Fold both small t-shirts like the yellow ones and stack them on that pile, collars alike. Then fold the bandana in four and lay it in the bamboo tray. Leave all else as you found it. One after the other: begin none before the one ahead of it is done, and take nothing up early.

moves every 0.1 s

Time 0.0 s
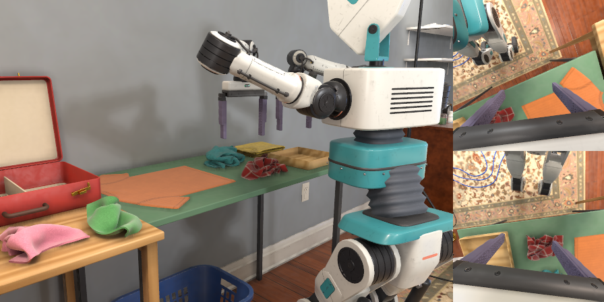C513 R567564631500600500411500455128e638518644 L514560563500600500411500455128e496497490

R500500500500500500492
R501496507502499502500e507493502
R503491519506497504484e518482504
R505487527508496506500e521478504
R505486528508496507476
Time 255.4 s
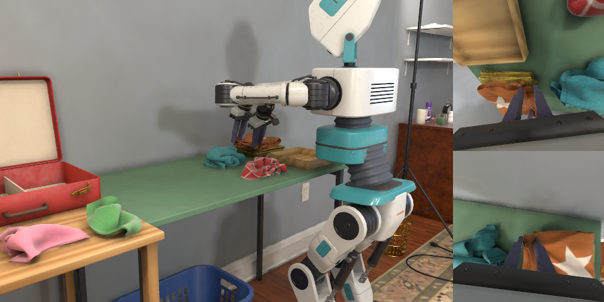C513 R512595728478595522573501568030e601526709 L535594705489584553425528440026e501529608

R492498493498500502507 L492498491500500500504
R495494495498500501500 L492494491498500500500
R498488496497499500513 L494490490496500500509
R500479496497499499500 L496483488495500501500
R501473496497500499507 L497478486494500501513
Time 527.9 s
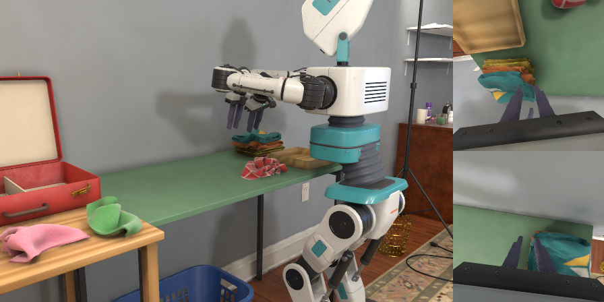C513 R507577727480597516573503569032e595519715 L530576705485585551424523439032e499515609

R502488497 L501490496
R502488498 L501490496
R502488499 L501489495
R502488498499500499500 L501489496500500499500
R503488498 L501490496
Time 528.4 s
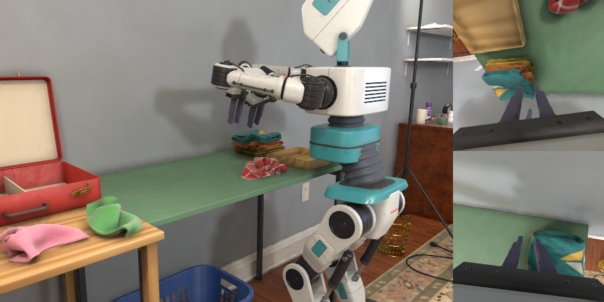C513 R508571726481597516573503569032e596515715 L531570703485585550424523439032e498512607

R502487498 L500490495
R502488499 L500490496499500500500
R501493499 L501494498
hold
hold
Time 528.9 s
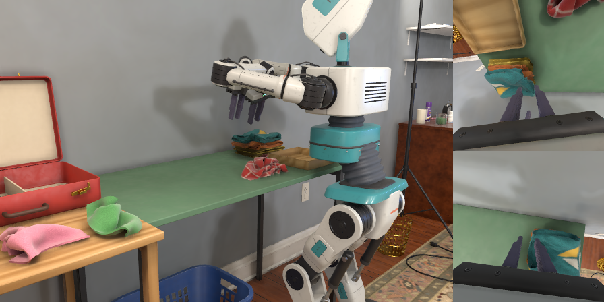C513 R509566725481597515573503569032e596513714 L531566701486586550425523439032e499510606

hold
R506494499501496499500 L498496489498497499500
R511489498502491499500 L497491479496494497500
R513487497502489499500 L498489475496493497500
R513488496501489499500 L497491474495493497500
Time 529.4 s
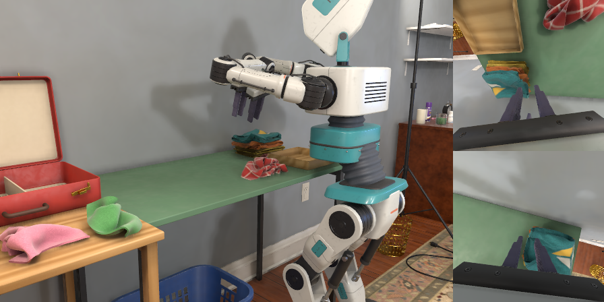C513 R514561724480597515563500577032e600511718 L530563693485588544431522431032e498508602

R513489495501489499500 L496492474495494497500
R513490494501489499500 L496492475495493497500
R513491491501489499500 L496494474495493496500e499492485
R513493490502489499500 L495495474495493496500
R512495489502489499500 L495496474495493497500
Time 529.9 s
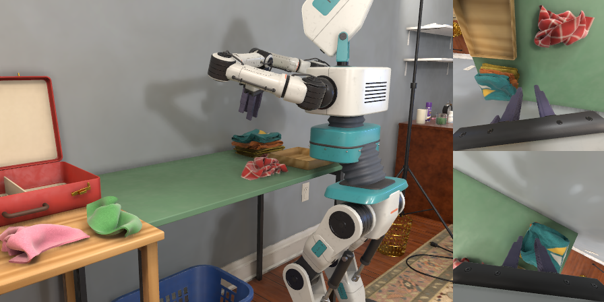C513 R521557720478597514545497589032e607509724 L528559679486593534442520421032e497505594

R512497489501489498500 L495498474494493497500
R512499487500487498500 L494499474495493497500
R512500486500486499500 L493500473496491497500
R512501484500486500500 L493501472496490497500
R512501482500486500500 L493501473496490497500
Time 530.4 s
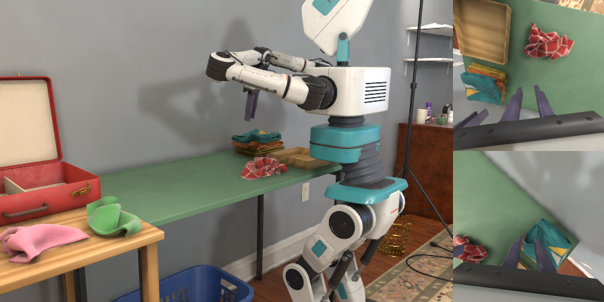C513 R527556712476597510522495598032e612509728 L524559664487596525457517411032e496505584

R512501480500485499500 L493500473496491496500
R512501478500485499500 L491500472496491496500
R512501477500486500500 L491501472496490497500
R512501476500486500500 L491501472496490497500
R512501474500485499500 L491502472496490497500
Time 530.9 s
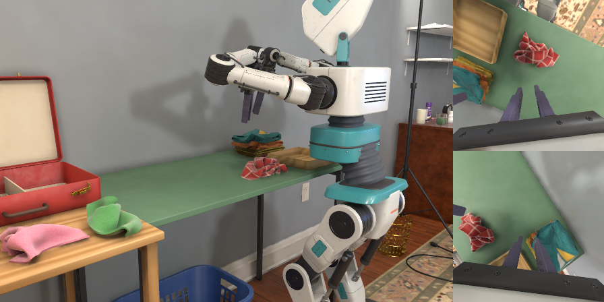C513 R533557701475597505497494600032e615510731 L520559650489598517473513405032e495507572

R511502473500485499500 L490503471496490497500e503502475
R511503471500486499500 L489503471496491497500
R512503470500486500500 L490502470496491497500
R511503468500485500500 L489503470497490497500
R511504469500486499500 L490504472497491497500
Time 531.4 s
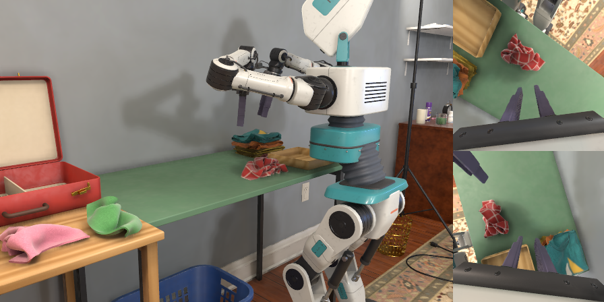C513 R540558685474597498469494595032e615511730 L514560634493599509491509401032e497511558

R507503480500492499500 L494503483497495498500
L497501495
hold
hold
B499500500
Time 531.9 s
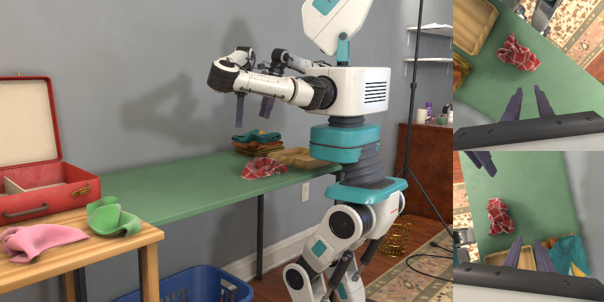C513 R541559680475597496462494592032e613511730 L513561630494600506496506400032e498512555

B490500500
B475500500
B462500500
B459500500
B466500500
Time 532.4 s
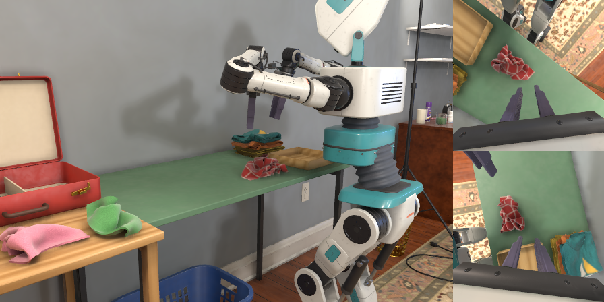C513 R553558668475597497463494592032e623511720 L524561618494600506496506400032e508512545

B482500500
B496500498
B503500493
B502500486
B501500479
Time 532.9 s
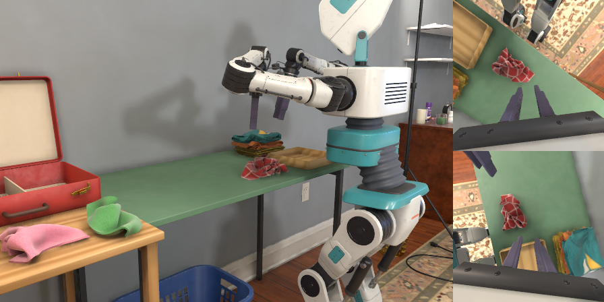C513 R556559669475597497465494594032e629511717 L526561620494600507493506400032e510512545

B500500473
B499500467
L500500501 B499500460
R501500500 B500500454
B500500449
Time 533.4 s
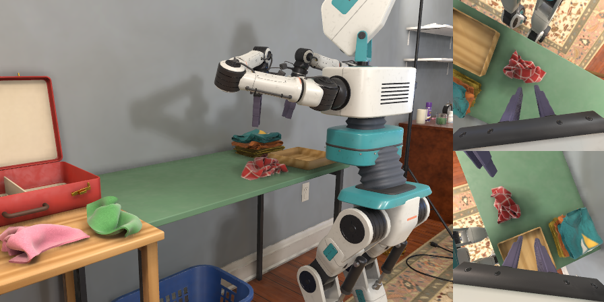C513 R567559680475597501479494598032e645511716 L530561636495600507478506403032e503512562

R500500501 B500500444
L501500500 B500500439
B500500435
B500500431
B500500427
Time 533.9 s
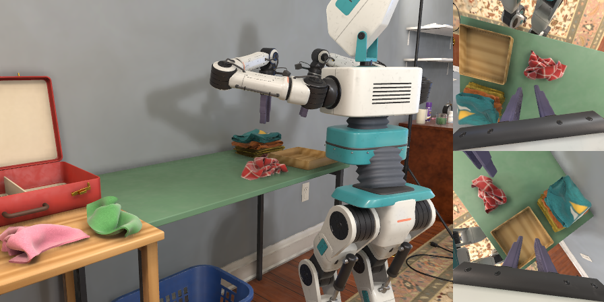C513 R589559694476597507504494600032e672511711 L542561660497600508455506411032e498512595

R501500500 B500500424
B500500421
B500500419
B500500418
B500500417
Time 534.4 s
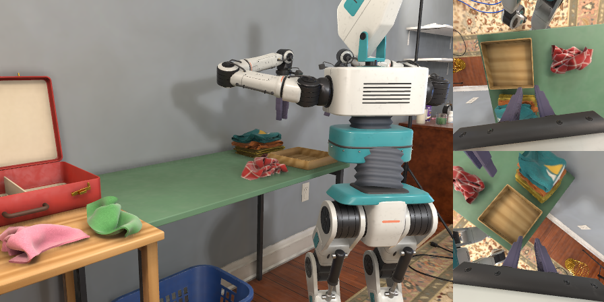C513 R619559704479597514534494594032e703511695 L564561686500600509430506429032e502512636

B500500416
B500500416
B500500417
B500500418
B500500420
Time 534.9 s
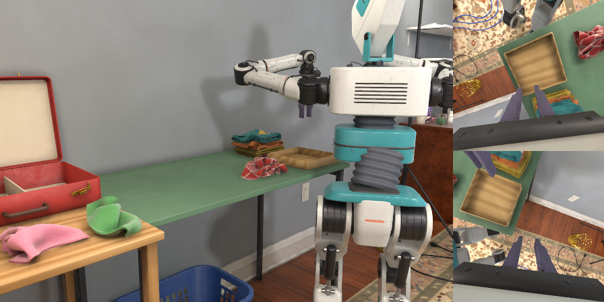C513 R652559703485597520562494578032e729511668 L594561703502600508411506454032e520512676

B500500422
B500500425
B500500428
B500500431
B500500435
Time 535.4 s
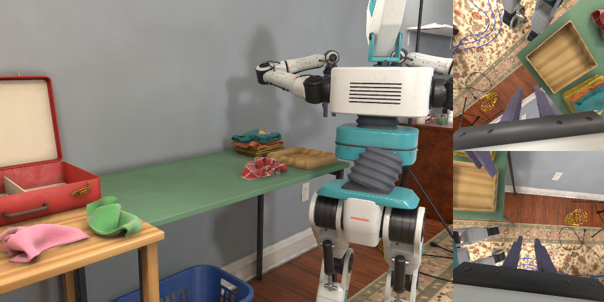C513 R680559695491597523581494558032e744511639 L624561711505600507402506480032e545512705

B500500440
B500500445
B500500451
B500500456
R499500501 B500500462
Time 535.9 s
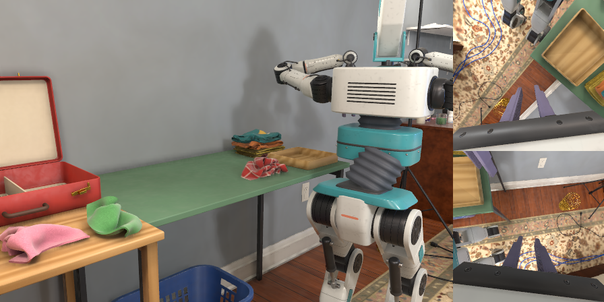C513 R697559684495597524591494542032e749511616 L645561711506600506400506500032e568512721

B500500468
B500500474
L499500501 B500500480
B500500487
R499500500 L499500500 B500500494
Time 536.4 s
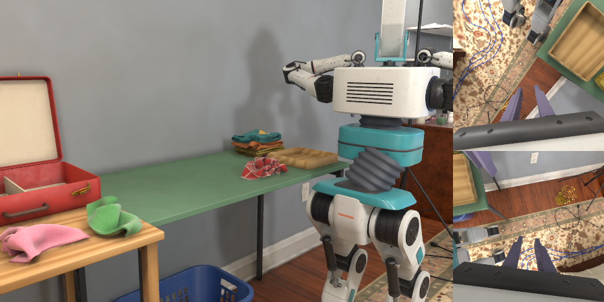C513 R703559679497597525594494535032e750511606 L653561710506600506400506507032e579512727

B496500499
R500500500500499500500 B485500500
B472500500
B460500500
B450500500
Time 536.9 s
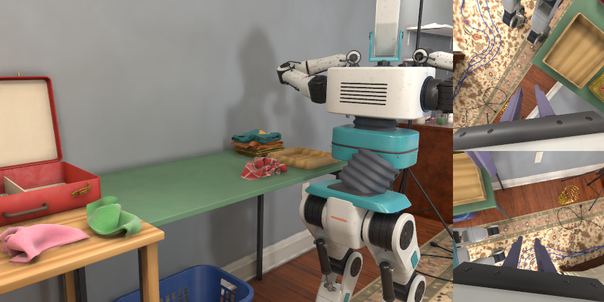C513 R693559670497597525593494535032e742511598 L644561700506600506400506507032e571512719

B443500500
B439500500
B438500500
B440500500
B445500500
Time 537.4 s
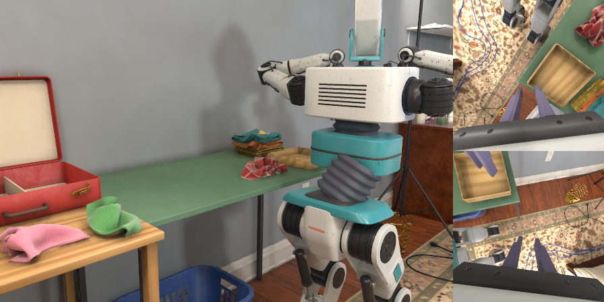C513 R668559647497597525593494535032e718511576 L619561677507600506400506507032e547512697

B453500499
B463500499
B475500500
B488500501
B498500502
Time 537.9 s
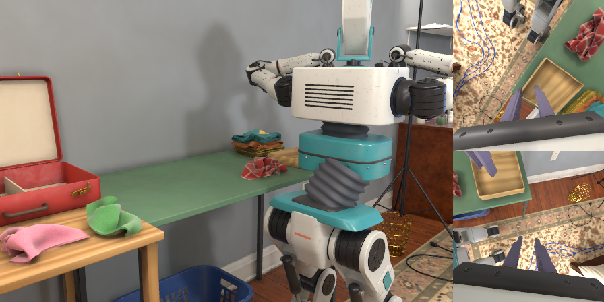C513 R657558637497597525593494535032e705511563 L608561667507600506400506507032e534512684

B502500507
B501500514
B499500521
R498500500 B499500527
L499500500500499500500 B500500533
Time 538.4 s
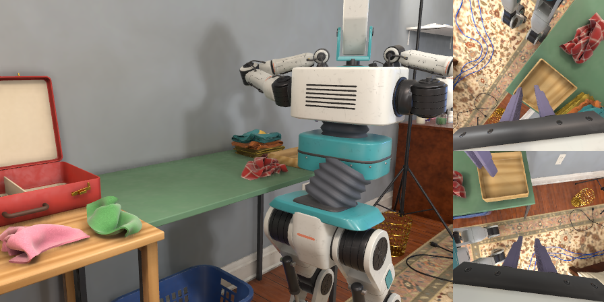C513 R652559642495597524591494542032e705511571 L601561669506600506400506500032e527512681

R500500501 B500500539
B499500546
B499500551
R499500500 B500500556
B500500561
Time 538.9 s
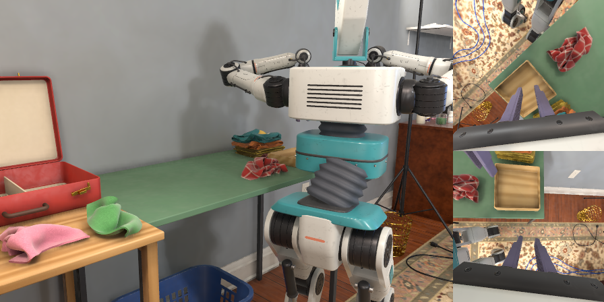C513 R635559653491597523581494558032e701511591 L580561669505600507402506480032e506512668

B500500565
L499500500 B500500569
B500500573
B500500576
B500500578
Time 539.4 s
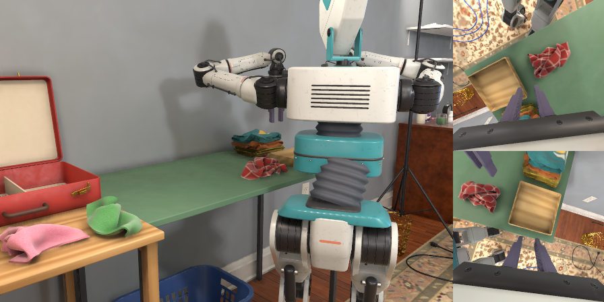C513 R608559661485597519562494578032e688511620 L550561662503600508411506454032e480512641

B500500580
B500500582
B500500583
B500500584
B500500584
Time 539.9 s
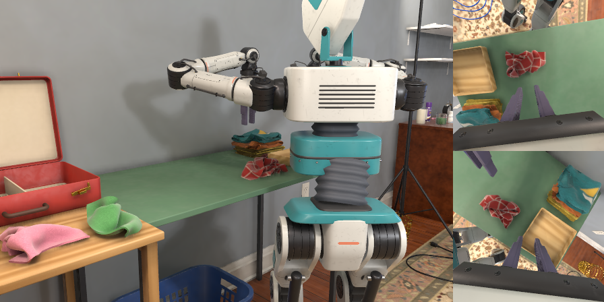C513 R575559662479597514534494594032e664511647 L520561644500600509430506429032e460512603

B500500583
B500500582
B500500581
B500500578
B500500575
